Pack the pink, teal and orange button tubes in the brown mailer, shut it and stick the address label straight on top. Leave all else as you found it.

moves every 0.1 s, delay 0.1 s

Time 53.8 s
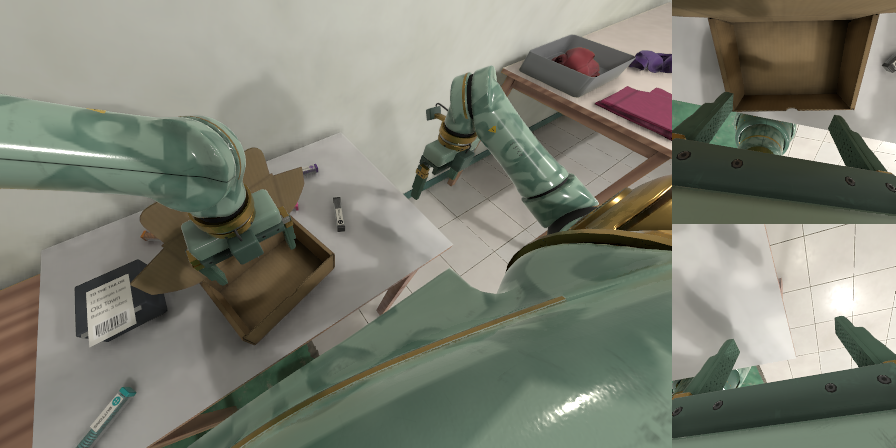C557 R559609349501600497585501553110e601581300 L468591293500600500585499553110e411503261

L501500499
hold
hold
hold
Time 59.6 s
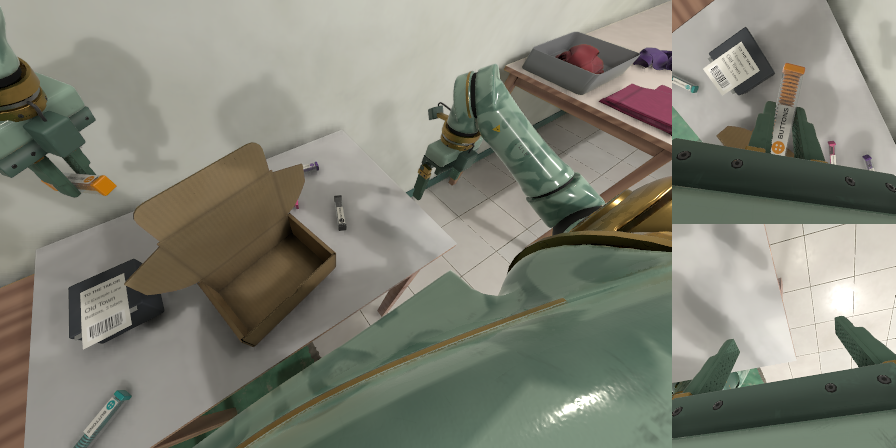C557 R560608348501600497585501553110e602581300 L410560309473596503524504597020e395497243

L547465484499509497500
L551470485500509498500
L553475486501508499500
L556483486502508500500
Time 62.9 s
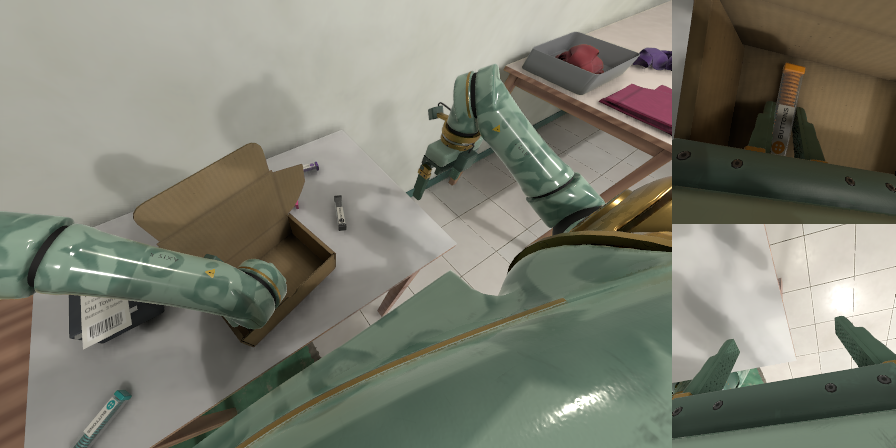C557 R560608348501600497585500553110e602581300 L456629291471591528570500572020e413536269

hold
hold
hold
hold
R511497515509490487460 L500485499500502500500e491497495
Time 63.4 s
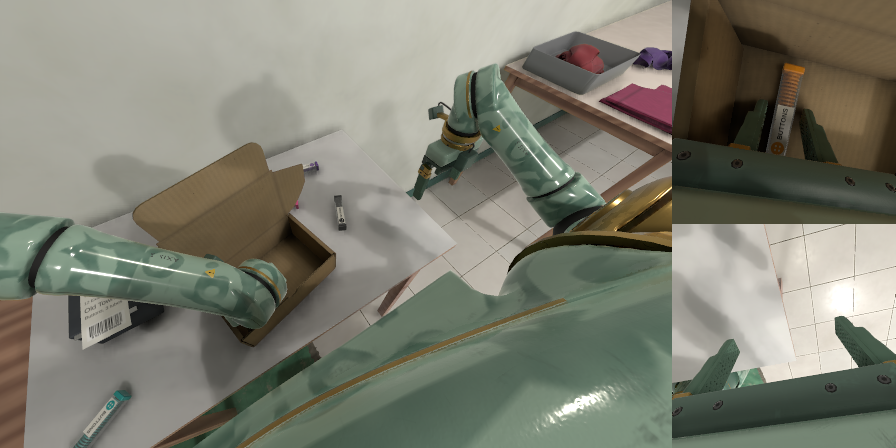C557 R560608348501600497585500553110e602581300 L456629291471591528570500572038e413536269

R520494531519480473460 L499468499498505500500e484487491
R521487540524474467460 L495455496494514499500e476472485
R517481542525471467472 L491450491490523497500e465463475
R510475541525467468500 L482450484487528495500e455465461
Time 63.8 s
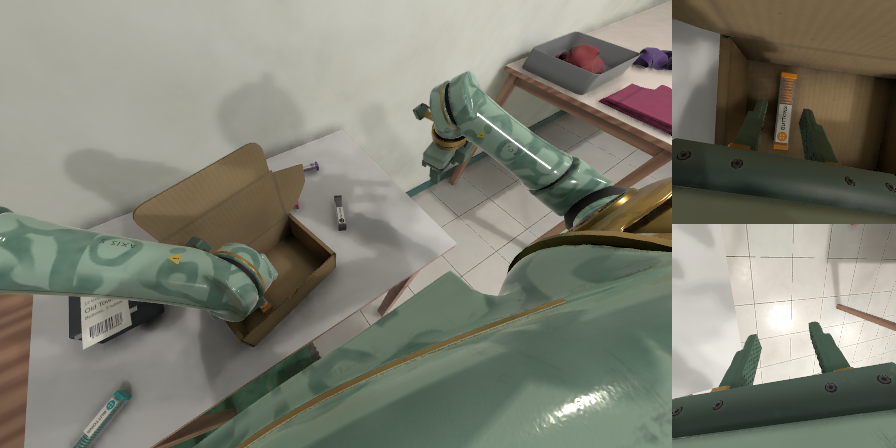C557 R567605361533590527559457569043e604574304 L454615290476593527579503561038e407530266

R501472539523465469500 L473455477486529495500e451472450
R490471536521463469500 L466465471487530496500e451482442
R481471532520462470500 L462475467489530496500e455493436
R471474526518460471500 L459485468490531497500e463502436
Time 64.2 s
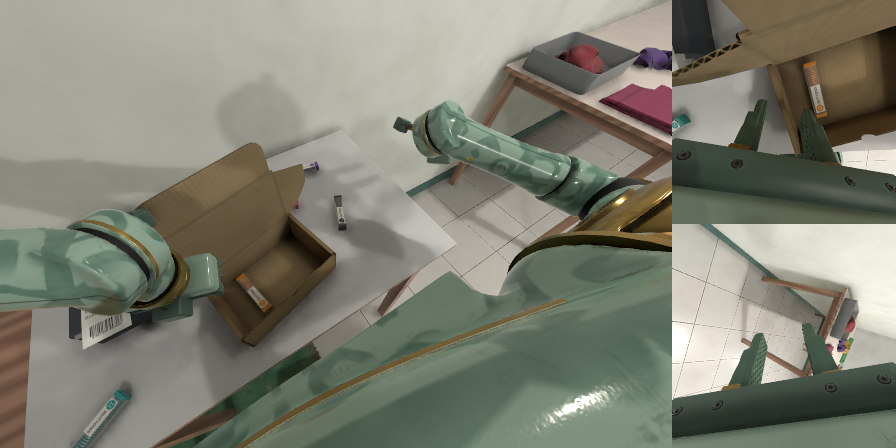C557 R566594377541556572495423563042e607570305 L442598281491598517597505522038e388518246

R463477520515459471500 L457492470491531499500e469510437
R456482513514458471500 L455499474492532500500e477512441
R450487507513458471500 L454503477492531500500
R446492500513458471500 L460503482492526500500
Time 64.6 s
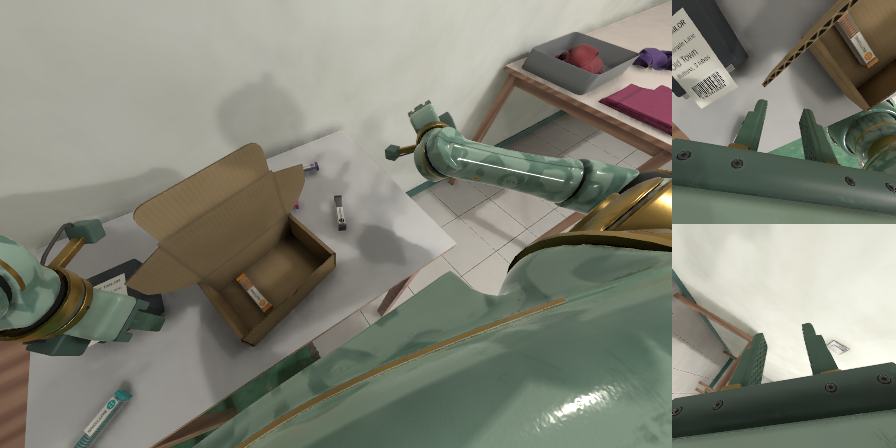C557 R550586385506527596435428524042e612565303 L424596269499600507597503476038e374522220

R444497493513459470500 L469504486493519500500
R443501488514460470500 L482503492496511500500
R443504484515460470500 L493501497
R444506479517460470500
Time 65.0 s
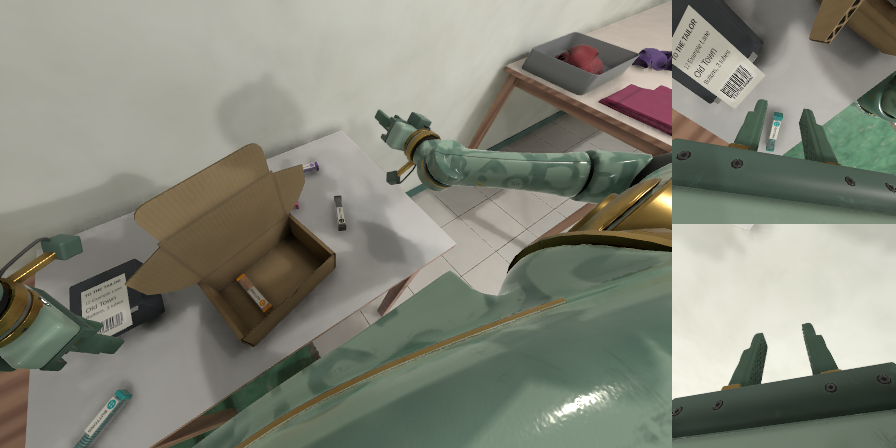C557 R526585382459515590413463467042e614558305 L413597265500600500589500454038e372525207

R447508477520461471500
R451510476523462473500
R454511475525463474500
R459512475527464475500
